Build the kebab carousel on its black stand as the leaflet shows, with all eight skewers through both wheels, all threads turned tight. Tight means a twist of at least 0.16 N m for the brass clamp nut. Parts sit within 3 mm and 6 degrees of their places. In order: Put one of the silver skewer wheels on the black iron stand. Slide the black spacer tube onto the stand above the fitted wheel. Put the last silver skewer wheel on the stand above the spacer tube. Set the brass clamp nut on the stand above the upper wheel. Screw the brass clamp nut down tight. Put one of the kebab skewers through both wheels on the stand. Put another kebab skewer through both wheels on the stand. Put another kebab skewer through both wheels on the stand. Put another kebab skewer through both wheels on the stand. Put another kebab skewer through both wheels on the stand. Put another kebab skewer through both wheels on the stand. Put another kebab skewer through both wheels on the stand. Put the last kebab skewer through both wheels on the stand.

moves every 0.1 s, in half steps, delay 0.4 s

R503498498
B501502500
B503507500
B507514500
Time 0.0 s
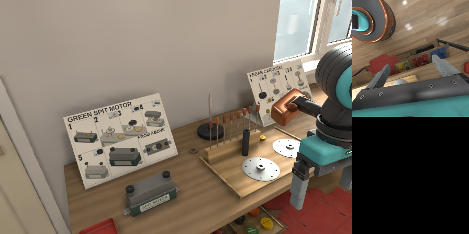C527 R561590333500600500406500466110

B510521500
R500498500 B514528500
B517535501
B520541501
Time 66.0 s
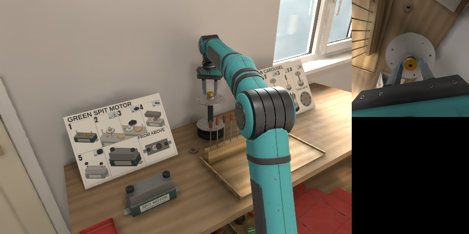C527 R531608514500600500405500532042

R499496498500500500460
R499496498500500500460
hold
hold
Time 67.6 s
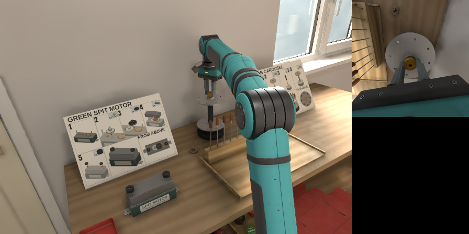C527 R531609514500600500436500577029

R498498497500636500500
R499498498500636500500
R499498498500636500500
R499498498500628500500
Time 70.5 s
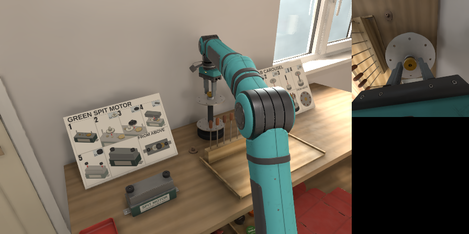C527 R531609514500600499439501579042

hold
hold
R499496498500498500460
R499496498500500500460
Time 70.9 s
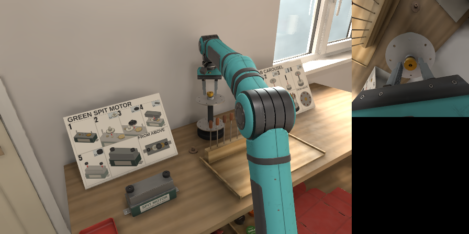C527 R531609514500600500401500515042

R499496498500500500468
hold
R499496498500508500500
R499496498500544500500
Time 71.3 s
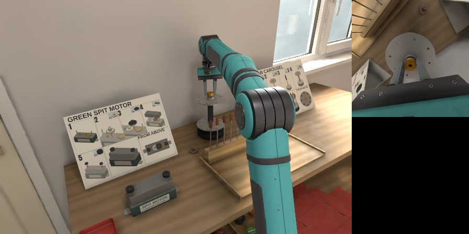C527 R531609514500600500400500501031

R499498498500586500500
R499498498502618499500
R499498498502632499500
R499498498502634499500
R499498498500636500500
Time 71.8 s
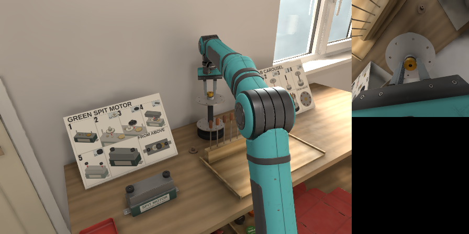C527 R531609514500600500401500513031

R501498497500636500500
R501498497500636500500
R501498497500634500500
R499498498500634500500
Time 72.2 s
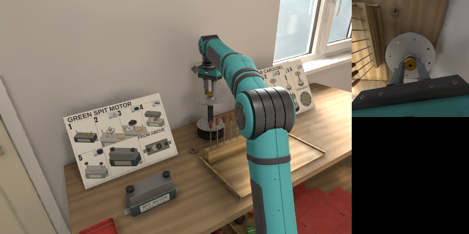C527 R531609514500600500436500577031

R499498498500636500500
R499498498500636500500
R501498497500636500500
R501498497500628500500
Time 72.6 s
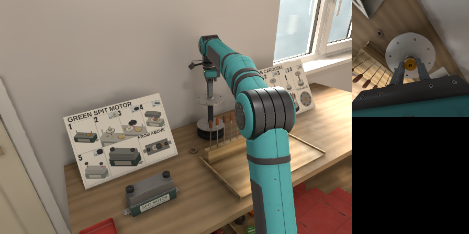C527 R531609514500600500510500600031

R501496497500592500500
hold
hold
hold
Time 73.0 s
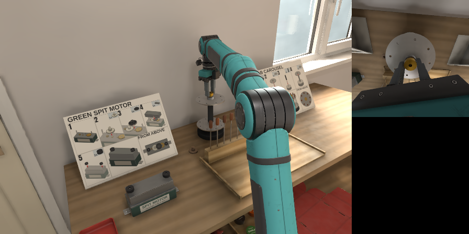C527 R531609514500600500577500563031

hold
R500496496500500500511
hold
hold
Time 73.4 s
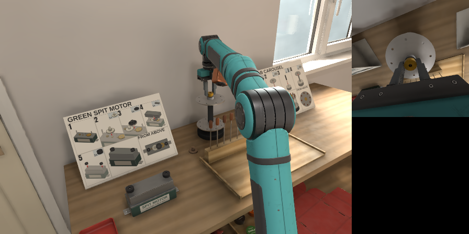C527 R531609514500600500593500537031

R499498498
R499498498500494500500
R499498498500458500500
R499498498500414500500
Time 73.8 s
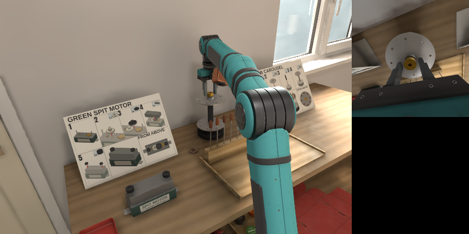C527 R531609514500600500593500537042

R499498498502382499500
R499498498502368499500
R498496497502366499500
R498496497500364500500
R498496497500364500500
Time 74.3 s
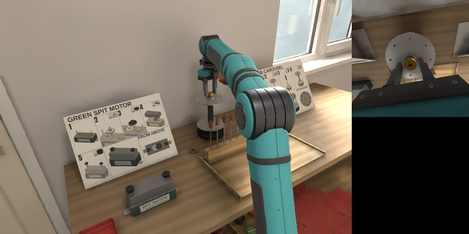C527 R531609514499600500579501562042

R499498498502364499500
R501498497502366499500
R501498497502366499500
R498496497500366500500
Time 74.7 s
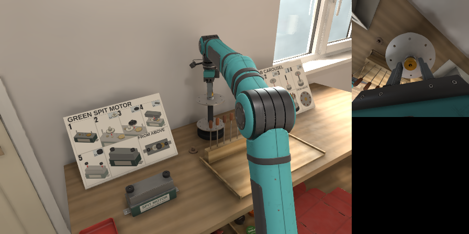C527 R531609514500600500513500599042

R498496497500364500500
R498496497500364500500
R501498497501372502500
R501498497501408502500
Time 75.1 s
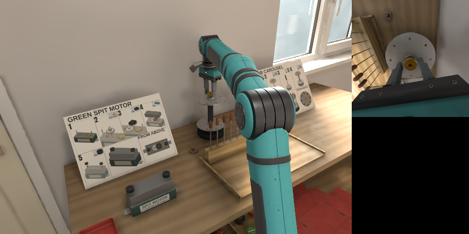C527 R531609514500600500439500579042

hold
hold
R499496498502498499460
R499496498502500499460
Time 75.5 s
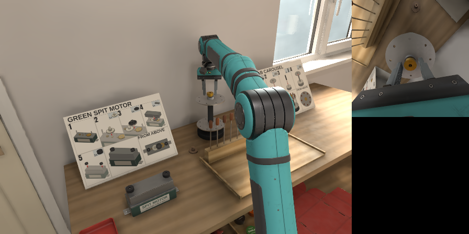C527 R531609514500600499401500515042

R499496498500500500460
R499498498500500500490
R499498498500508500490
R499498498500544500490
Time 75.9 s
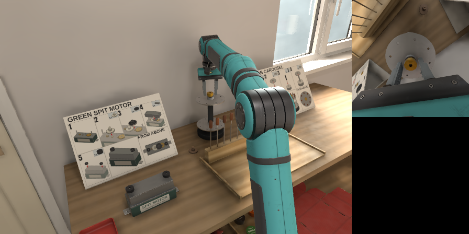C527 R531609514500600500400500501032

R499498498500586500500
R499498498500618500500
R499498498500632500500
R501498497500634500500
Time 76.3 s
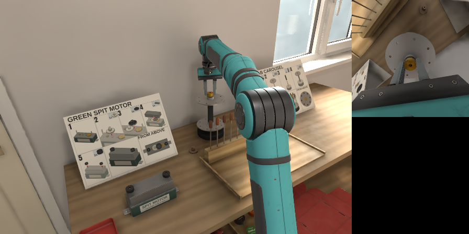C527 R531609514500600500400500504029

R501498497500636500500
R501498497500634500500
R499498498500636500500
R499498498500634500500
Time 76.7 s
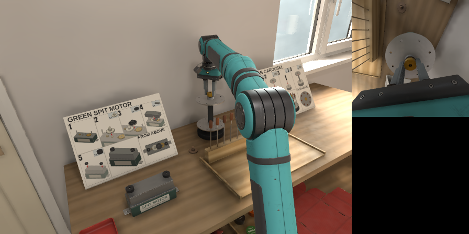C527 R531609514500600500423500564029

R499498498500636500500
R499498498500634500500
R499498498500636500500
R501498497500636500500
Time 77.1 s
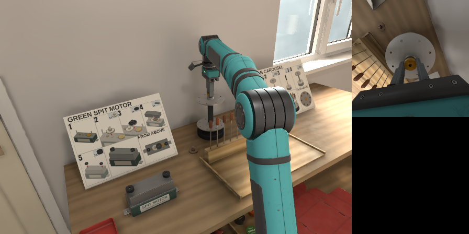C527 R531609514500600500490500600029

R501498497500628500500
R501498497500592500500
hold
hold
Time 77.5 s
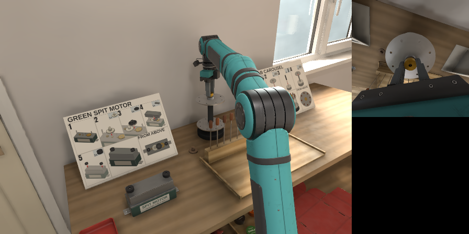C527 R531609514500600500564500577029

hold
hold
R499498498500500500513
hold
